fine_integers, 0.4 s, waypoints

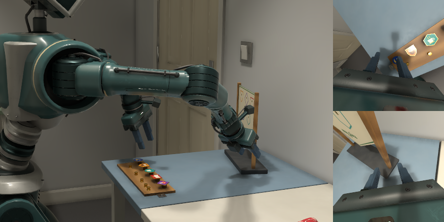R 651 -153 78, 68 28 -68, 38 -92 1, 50. L 389 76 89, 35 3 -94, -79 -52 -32, 47. Base. Camera -292 -1390 522, 45 87 -20, 89 -46 1
65074,-15326,7794,-26930,-5403,-11846,4969,38883,7617,8855,-25406,14127,-4421,4669,0,0,0

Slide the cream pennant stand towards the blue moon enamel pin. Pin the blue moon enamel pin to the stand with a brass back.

65132,-15350,7855,-26926,-5362,-11895,4969,37445,8058,7617,-29125,8915,-2115,4669,-10,2,0
